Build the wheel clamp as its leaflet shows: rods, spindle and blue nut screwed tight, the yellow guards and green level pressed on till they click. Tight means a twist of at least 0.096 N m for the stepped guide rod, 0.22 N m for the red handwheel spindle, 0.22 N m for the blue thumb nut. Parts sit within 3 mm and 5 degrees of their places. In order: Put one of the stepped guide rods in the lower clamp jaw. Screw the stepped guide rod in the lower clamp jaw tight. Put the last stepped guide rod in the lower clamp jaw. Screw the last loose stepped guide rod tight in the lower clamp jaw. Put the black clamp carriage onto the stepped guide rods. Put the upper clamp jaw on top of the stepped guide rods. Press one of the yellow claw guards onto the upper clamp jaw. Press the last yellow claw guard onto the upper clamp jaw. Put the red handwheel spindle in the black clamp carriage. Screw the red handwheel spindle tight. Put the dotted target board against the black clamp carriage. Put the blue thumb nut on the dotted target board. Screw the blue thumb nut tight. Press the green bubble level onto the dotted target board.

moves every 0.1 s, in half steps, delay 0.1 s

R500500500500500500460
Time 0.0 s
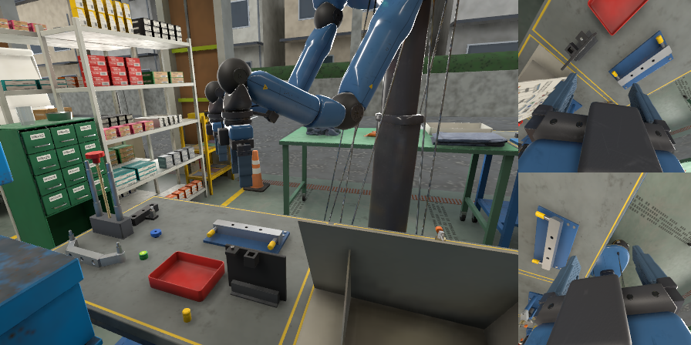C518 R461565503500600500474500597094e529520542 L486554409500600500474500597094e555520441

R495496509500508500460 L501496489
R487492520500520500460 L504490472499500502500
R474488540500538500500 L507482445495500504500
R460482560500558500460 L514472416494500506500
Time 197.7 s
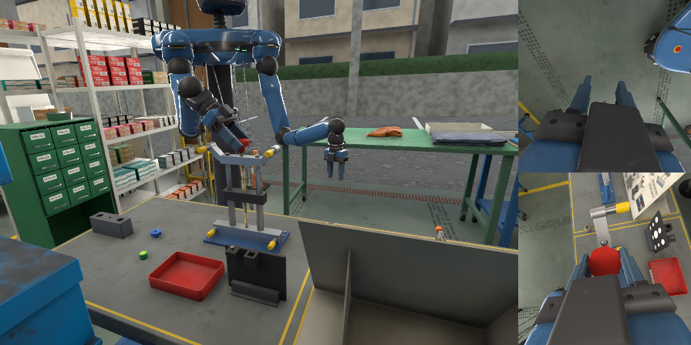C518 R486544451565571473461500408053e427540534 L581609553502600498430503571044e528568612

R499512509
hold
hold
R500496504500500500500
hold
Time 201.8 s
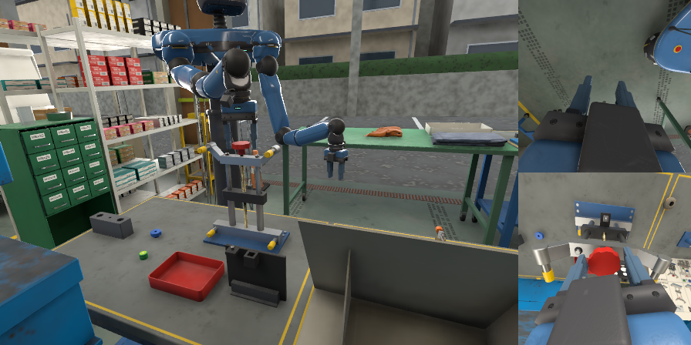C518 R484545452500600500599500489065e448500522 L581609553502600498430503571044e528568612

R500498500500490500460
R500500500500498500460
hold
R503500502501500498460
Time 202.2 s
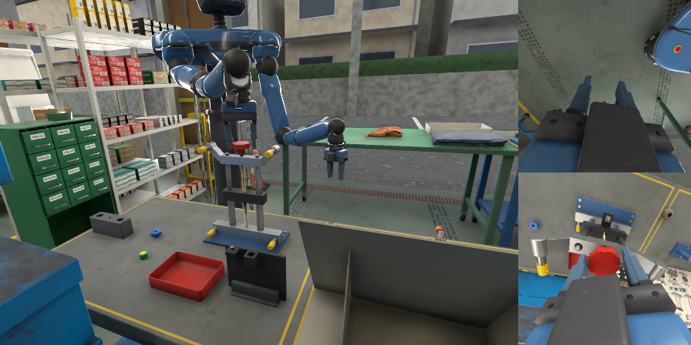C518 R484545452500600500600500505060e448500522 L581609553502600498430503571044e528568612

R503498502501500498490
R503498502500500500490
R503498502500500500490
hold
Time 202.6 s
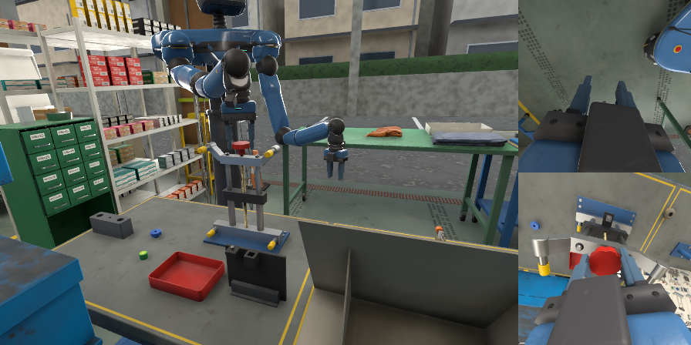C518 R484545452499600500600501504053e447500522 L581609553502600498430503571044e528568612

hold
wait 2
R503500502500544500500
R503500502500590500500
R503500502500606500500
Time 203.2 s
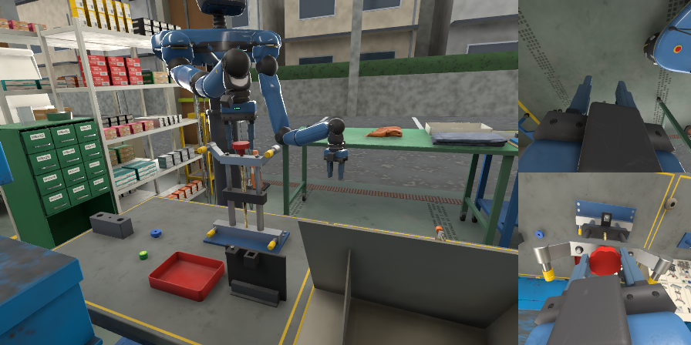C518 R484545452500600500598501481053e448500522 L581608553502600498430503571044e528568612

R503500502500608500500
R502500504500610500500
R501500503500610500500
R500500504500608500500
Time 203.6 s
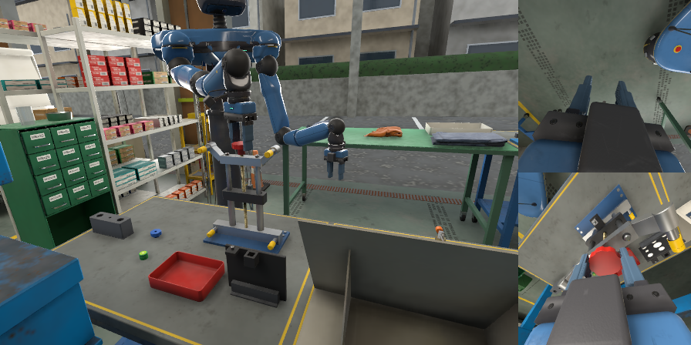C518 R484546452500600501554501416053e448499521 L581609553502600498430503571044e528568612

R500500504500608500500
R499500506499610502500
R500500507499610502500
R499500509499608502500
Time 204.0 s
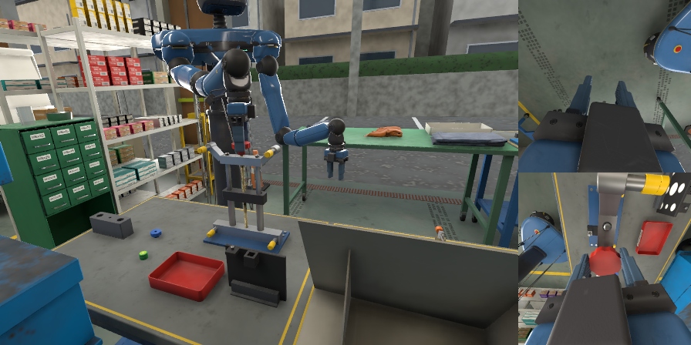C518 R485546451500600500476500403053e447499521 L582609553502600498430503571044e528568612

R499500509499608502500
R499500509501610503500
R500500512501610503500
R500500512502608501500
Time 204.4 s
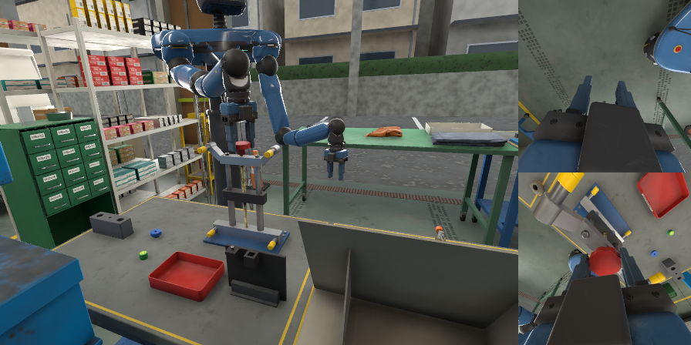C518 R484546451501600500413500451053e447499521 L581609553502600498430503571044e528568612

R502500513502608501500
R502500513502608501500
R503500514502608501500
R504500512502610501500
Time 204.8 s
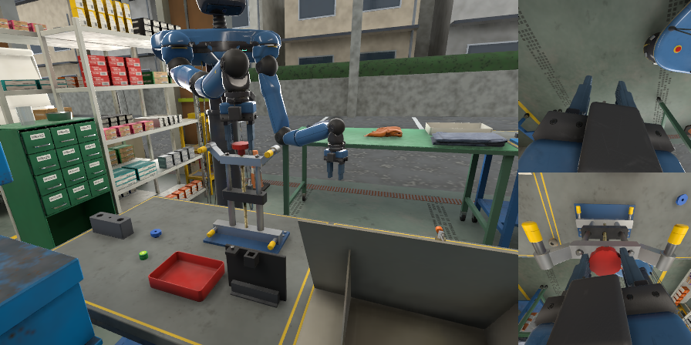C518 R484546451500600500402500519053e447500521 L581609553502600498430503571044e528568612

R504500512502608501500
R506500513502608501500
R507500511502608501500
R507500511503608499500
